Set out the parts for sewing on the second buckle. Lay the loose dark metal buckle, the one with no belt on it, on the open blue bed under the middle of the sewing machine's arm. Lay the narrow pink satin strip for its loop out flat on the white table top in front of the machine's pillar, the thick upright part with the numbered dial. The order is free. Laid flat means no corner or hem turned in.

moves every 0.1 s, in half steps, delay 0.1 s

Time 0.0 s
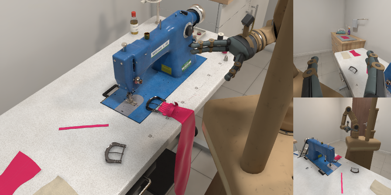C541 R537606403415507448448491585106t500437622i510562623m490562623e586552415

R501500502
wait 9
R498502504501496495500t500506500i500494500m500494500
R492506507503492486500t500512500i500489500m500489500
R486508508507488480500t500511500i500489500m500489500
R480510510510488473500t500509499i500490499m500490499
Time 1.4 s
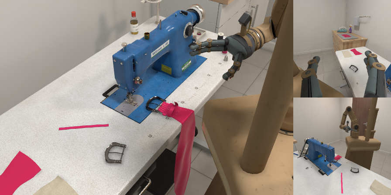C541 R536607404417512446445493583099t500443623i510556624m490556624e585551414

R476512510511488468500t500507499i500490498m500490498
R473512509512488465500t500506500i500489495m500489495
R470512508515492466500t500506499i500487489m500487489
R469514507517496466500t500506497i500487488m500487488
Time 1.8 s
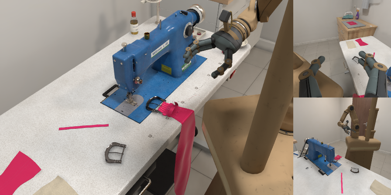C541 R531610405429536439435501576074t500453622i510542622m490542622e581549407

R469514507517498466500t500507493i500489491m500489491
R469514507516500467500t500508490i500490495m500490495
R468514505515504470500t500511489i500491498m500491498
R467514503516506472500t500510492i500494499m500494499
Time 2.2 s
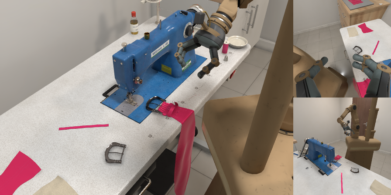C541 R523614407444561444434509575050t500462616i510527610m490527610e577547402

R468514501517508474500t500508496i500495500m500495500
R468516501515510475500t500506499i500496500m500496500
R468518498516512476500t500505500
R467518496516512479500t500508500
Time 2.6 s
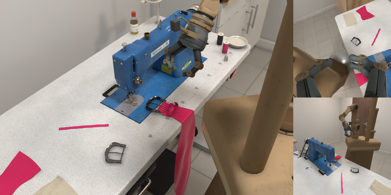C541 R516618407456578455441513580032t500473608i510520609m490520609e574547400

R466518494514512480500t500506499i500499499m500499499
R466520494515514482500t500501500i500499500m500499500
R464520491514516485500t500500499i500499500m500499500
R463520489512518486500t500504498i500495499m500495499
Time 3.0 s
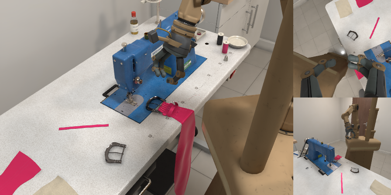C541 R508622405466589469451511586024t500480608i510518609m490518609e568549398

R464524486512518488500t500501500i500499500m500499500
R465526484512520488500t500501501i500501500m500501500
R464528482510522489500
R462530479508524493500i500502501m500502501
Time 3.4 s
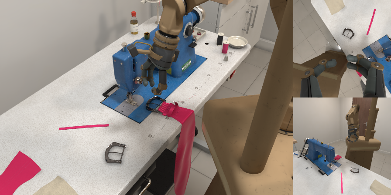C541 R499627402472594482465507593021t500481607i510516608m490516608e561551396

R463532478505526492500
R462534476503528493500
R462538476503532493500
R464542475501534495500
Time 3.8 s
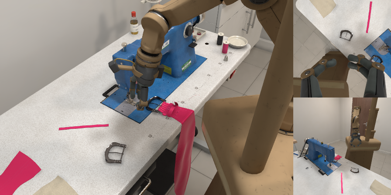C541 R490634397476597492484504599022t500481608i510518609m490518609e551557393

R466540474500532496500
R470536476501530497500
R480528482501524497500
R488520488501516497500
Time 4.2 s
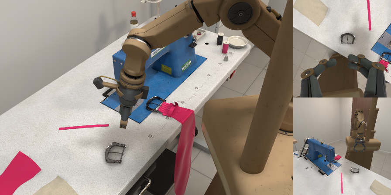C541 R482643390479598499509503600023t500481608i510518609m490518609e542565389

R495510496500508500500
hold
R501500502
hold
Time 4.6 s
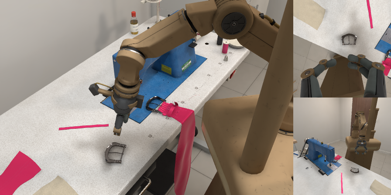C541 R480646388480598501516503599023t500481608i510518609m490518609e540568388

hold
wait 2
R503498505
hold
hold
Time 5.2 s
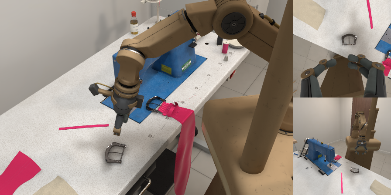C541 R479646389480598501516503599023t500481608i510518609m490518609e540568388

R504500502
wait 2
R502502503
R502514503e497518499
R503528501e499534498
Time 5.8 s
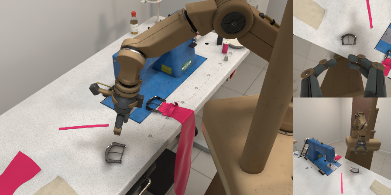C541 R480647389480598501516503599023t500481608i510518609m490518609e540568388

R503540501e499544498
R501550502e496548500
R502548503e496546500
R504544502e497544499
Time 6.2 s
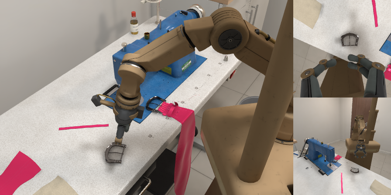C541 R480657389480598501516503599023t500481608i510518609m490518609e540577388

R503542501e497544499
R501538502e497542499
R502536503e498540501
R502536503e498542501
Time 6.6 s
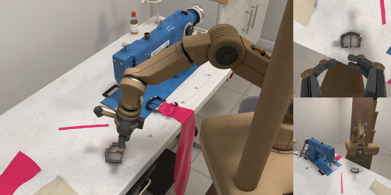C541 R480666389480598501516503599023t500481608i510518609m490518609e539586388

R501536502e499542498
R503530501e500538500
R503518501e502528499
hold
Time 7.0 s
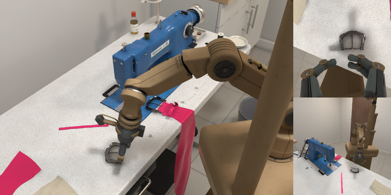C541 R480673389480598501516503599023t500481608i510518609m490518609e540594388

hold
hold
hold
hold
R493506504501502497500
